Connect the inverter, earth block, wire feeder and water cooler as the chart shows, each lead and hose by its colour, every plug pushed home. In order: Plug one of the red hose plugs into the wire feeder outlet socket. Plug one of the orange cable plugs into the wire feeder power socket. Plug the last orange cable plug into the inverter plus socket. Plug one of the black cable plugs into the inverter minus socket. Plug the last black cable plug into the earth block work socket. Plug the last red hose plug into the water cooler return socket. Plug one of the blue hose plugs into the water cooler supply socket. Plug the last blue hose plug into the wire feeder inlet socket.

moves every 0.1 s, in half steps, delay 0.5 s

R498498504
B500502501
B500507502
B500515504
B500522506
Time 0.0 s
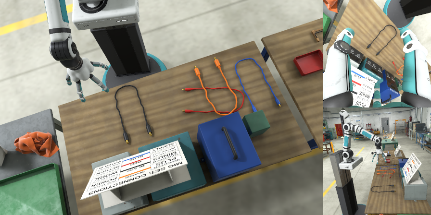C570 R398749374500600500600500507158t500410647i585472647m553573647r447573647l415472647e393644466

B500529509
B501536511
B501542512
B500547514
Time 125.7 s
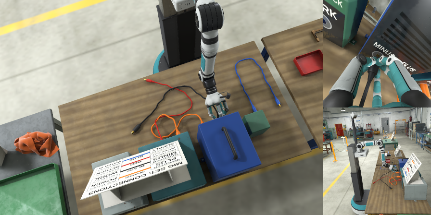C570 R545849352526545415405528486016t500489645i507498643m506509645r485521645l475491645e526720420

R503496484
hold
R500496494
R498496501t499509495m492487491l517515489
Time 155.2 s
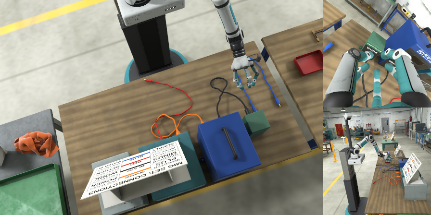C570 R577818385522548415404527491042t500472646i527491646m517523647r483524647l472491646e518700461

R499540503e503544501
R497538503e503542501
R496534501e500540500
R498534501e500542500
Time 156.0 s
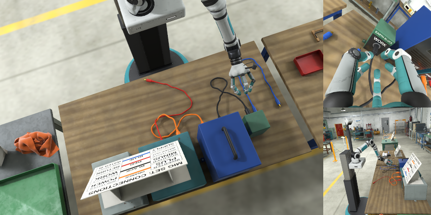C570 R577837385522548415404527491042t500472646i527491646m517523647r483524647l472491646e518718460

hold
hold
hold
hold
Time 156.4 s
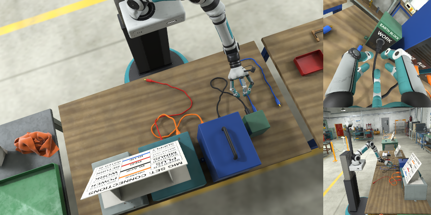C570 R577844385522548415404527491042t500472646i527491646m517523647r483524647l472491646e517725461

R472496511504512494500t500497500i503499500m501502500r499501500l498499500
R443496520508526488500
R424494525513534484500t500498500
R414494527515538483500
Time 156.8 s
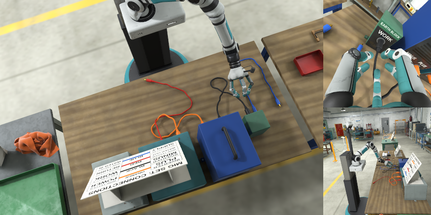C570 R577844385522548415404527491042t500472646i527491646m517523647r483524647l472491646e517725461

R408492529517542483500r500501500
R403494531517546483500
R399494533519546482500
R398492531519546482500
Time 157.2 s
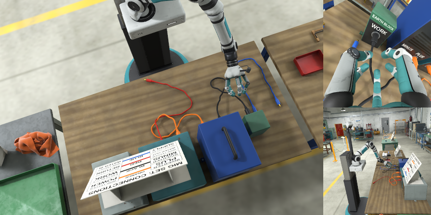C570 R566844389512552415406534507046t500469646i529491646m518525647r482524647l471490646e515721462

R398492531518548480500
R398494531518548480500
R398494531519546482500
R398492531519546482500
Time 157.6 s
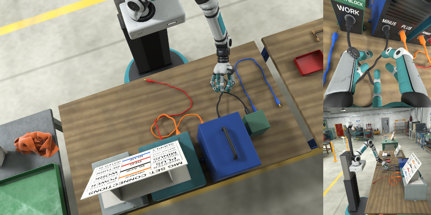C570 R546843395493562422419543541046t500469646i530490646m518525647r482525647l471490646e509712464

R396492532519548482500
R396494530519548482500
R398494529519546482500
R398494529518546480500
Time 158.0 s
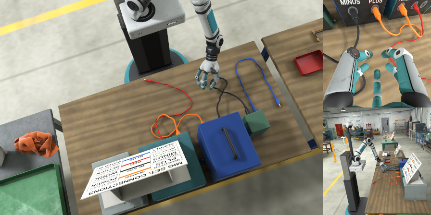C570 R524842401479574436445545570046t500469646i530490646m518525647r482525647l471490646e500703464

R398494529518546480500
R396494532519546482500
R396494532519546482500
R398494529517546483500
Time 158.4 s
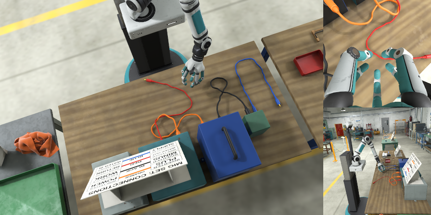C570 R501841408471585456479539590046t500469646i530490646m518525647r482525647l471490646e487695462

R399498528517544483500
R404504529517542483500
R416514526516538485500
R431526520512532487500
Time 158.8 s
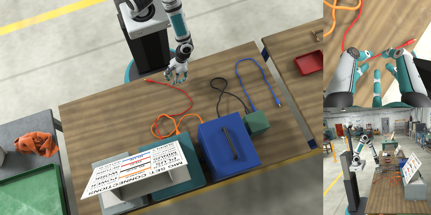C570 R479840415473594478517527595046t500469646i530490646m518525647r482525647l471490646e471688462

R446538516509524490500
R458540514507516495500
R477526507
R493508503
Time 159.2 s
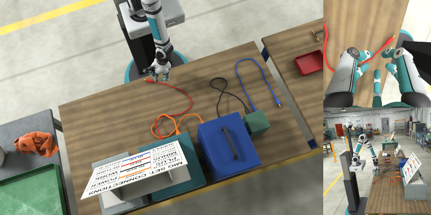C570 R459842421482598498548511587046t500469646i530490646m518525647r482525647l471490646e458686460

hold
R499498503
hold
hold
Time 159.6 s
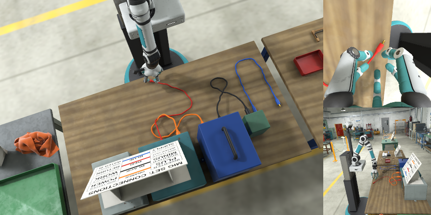C570 R451849424487599505559504580046t500469646i530490646m518525647r482525647l471490646e454690451

hold
hold
R498502501
hold
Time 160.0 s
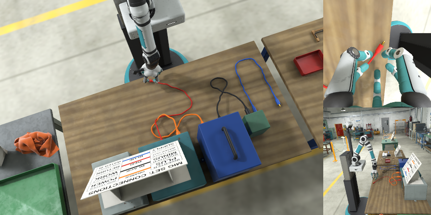C570 R451849424486599505559504581046t500469646i530490646m518525647r482525647l471490646e454690451

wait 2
R488514507503498507500
R478528511506496515500
R474538510506496521500
R474542510506496521500
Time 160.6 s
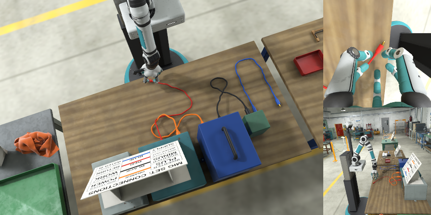C570 R451850424486599505559504581046t500469646i530490646m518525647r482525647l471490646e454690450

R480542510504496516500
R487536505502498510500
R493530503
R497522503
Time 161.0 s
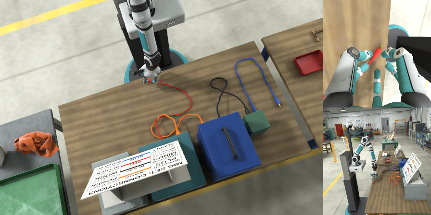C570 R447855425477597508557507582046t500469646i530490646m518525647r482525647l471490646e457695443

R499516503
R502512499
R511506496
R523502493
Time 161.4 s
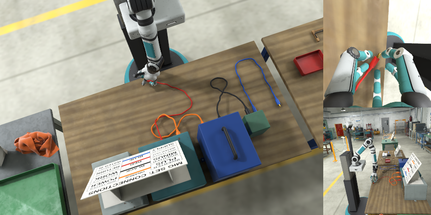C570 R444864426468594509555510583046t500469646i530490646m518525647r482525647l471490646e460703434

R529500493r497501501
R529500493r496501502l497501502
R514500497l496501502
R496500501r496502502
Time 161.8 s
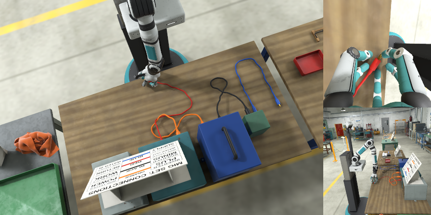C570 R445866426468594509555510583045t500469646i530490646m518525647r484524646l473490645e462706432

R487500505r495503502
R483502507l496500502
hold
Rr497503501l496499501
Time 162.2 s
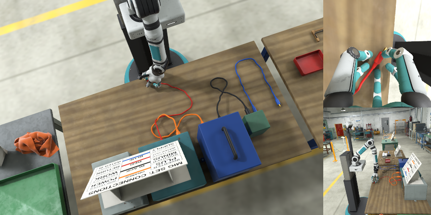C570 R450866425468594509555510583045t500469646i530490646m518525647r484523646l473490646e465706433

Rr498504501l496498501
hold
R494504502500500500500r498504502
R493506505498500490500l497497502
